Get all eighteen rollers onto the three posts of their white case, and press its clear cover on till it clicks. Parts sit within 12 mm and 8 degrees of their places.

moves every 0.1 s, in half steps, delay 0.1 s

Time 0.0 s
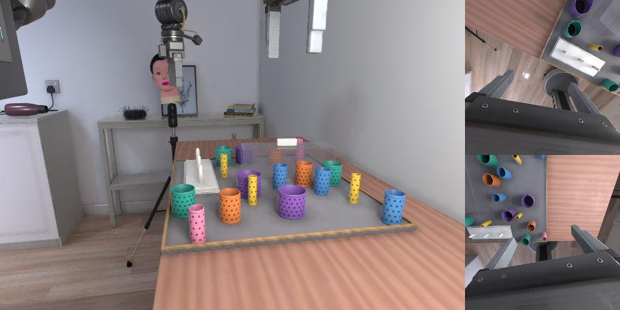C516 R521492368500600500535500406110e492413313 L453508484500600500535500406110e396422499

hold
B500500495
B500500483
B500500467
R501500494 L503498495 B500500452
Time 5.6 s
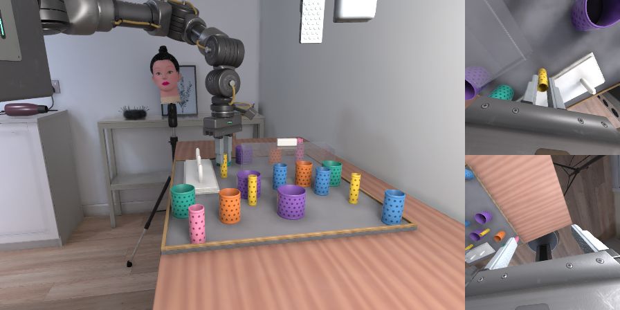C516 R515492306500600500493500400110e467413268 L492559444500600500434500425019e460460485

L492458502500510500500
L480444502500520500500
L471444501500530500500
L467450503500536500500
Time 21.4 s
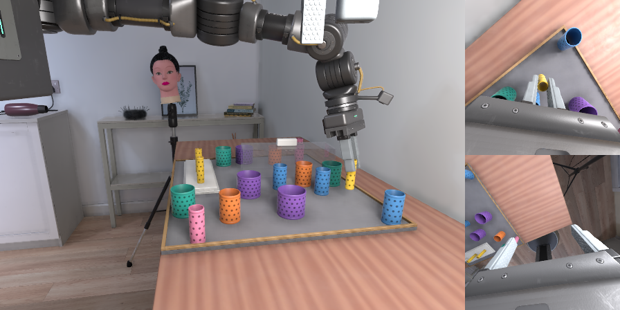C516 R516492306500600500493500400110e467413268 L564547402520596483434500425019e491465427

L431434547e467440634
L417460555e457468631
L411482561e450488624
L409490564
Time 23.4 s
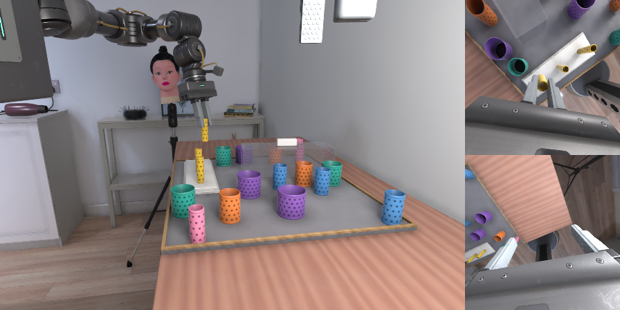C516 R515492306500600500493500400110e467413268 L474538465520596483434500425019e410464508

L476526516
L494514506
hold
L500500500
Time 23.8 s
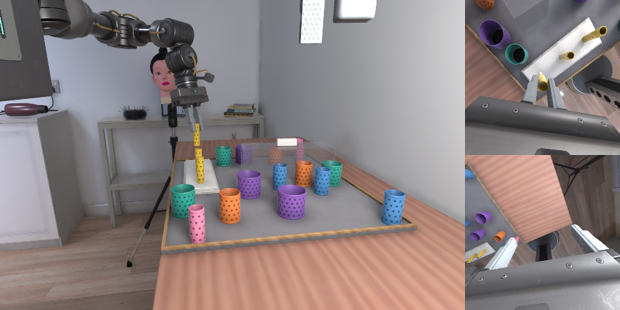C516 R516492306500600500493500400110e467413268 L471541467519597483434500425019e406465509

hold
hold
L501506498
L503516499
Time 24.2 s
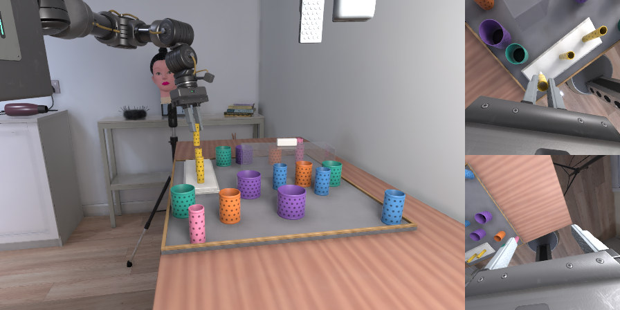C516 R515492306500600500493500400110e467413268 L471542467519597483434500425019e406465509

L501530498
L500542500
L500548500
L500548500
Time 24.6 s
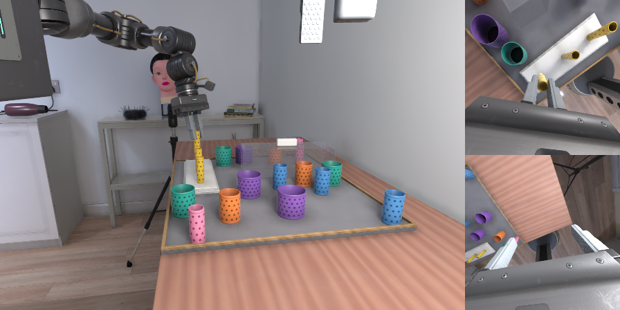C516 R515492306500600500493500400110e467413268 L471550467519597483434500425019e408465508

L498538499
L498524499
L500512500
hold
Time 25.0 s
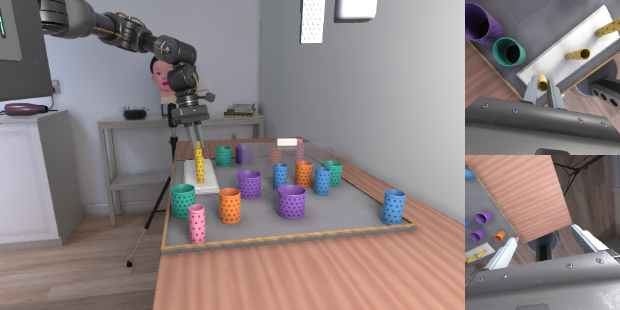C516 R515492306500600500493500400110e467413268 L471556467519597483434500425019e410466508

hold
hold
L501498498500500500524
hold
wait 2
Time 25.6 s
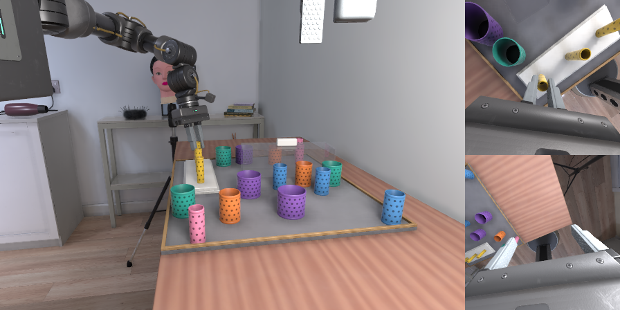C516 R515492306500600500493500400110e467413268 L471556467519597483434500425030e410466508

hold
hold
L500492500
L500476500
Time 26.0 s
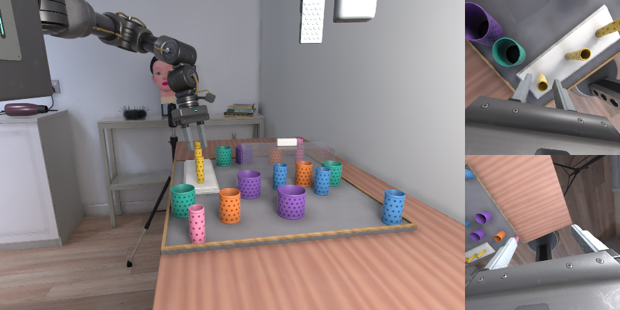C516 R515492306500600500493500400110e467413268 L471555467519597483434500425043e410466508

L505460503500498500500
L519448507498494499500
L543450514499486497500
L576472525499478497500
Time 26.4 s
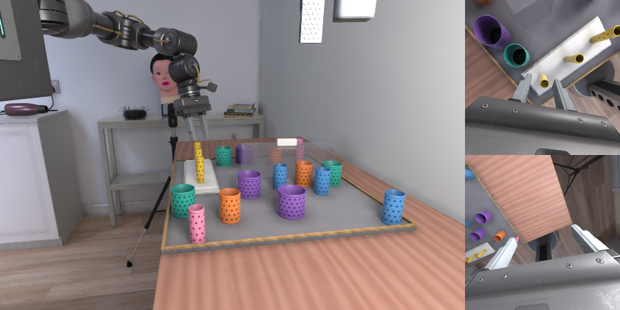C516 R515492306500600500493500400110e467413268 L477545469522596484439501421043e409465508

L601492534499472497500
L609504536499470497500
Re500500500 L611506537499468494500e575490480
L611504537499468494500
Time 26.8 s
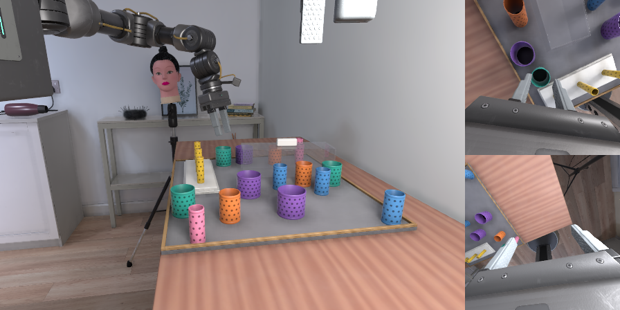C516 R516492306500600500493500400110e467413268 L497546476526596487455500411043e424463505

L611502537499468494500
L609506536500468496500
L610506539501468494500
L610506539501468494500
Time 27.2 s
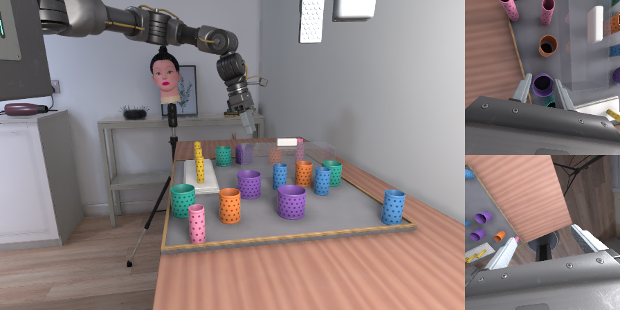C516 R515492306500600500493500400110e467413268 L523546485532595494479501402043e441463498

L611506537499468494500e588504448
L611506537499468494500e594506438
L608504538500468496500
L600506536500470496500
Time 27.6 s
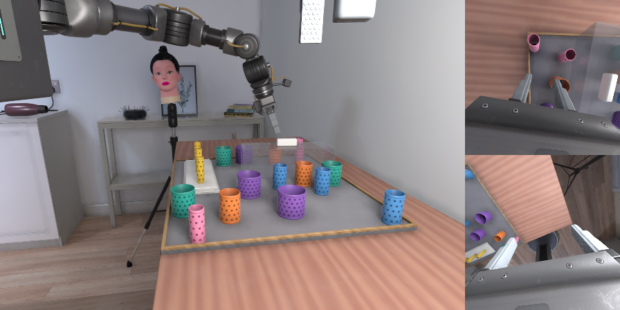C516 R515492306500600500493500400110e467414268 L545547492535594500502500400043e460464485

L589510531500474496500e594522400
L569514526502480497500
L550516519502486497500
L527514510
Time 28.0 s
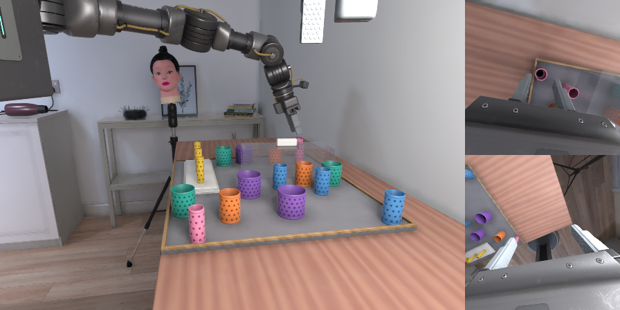C516 R516492306500600500493500400110e467413268 L558550497536593504515499401043e477471464

hold
hold
hold
hold
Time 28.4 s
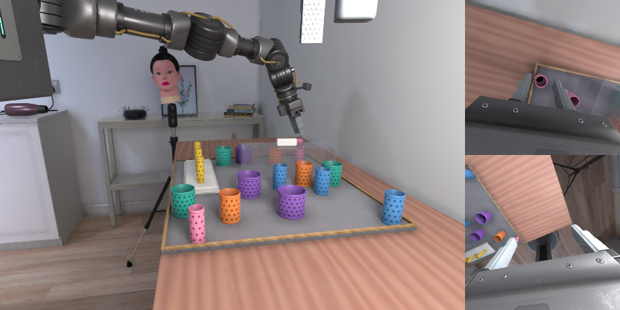C516 R515492306500600500493500400110e467413268 L559550497537593505515499401043e479474460

L501522503
L501544503
L500548500
L500538500
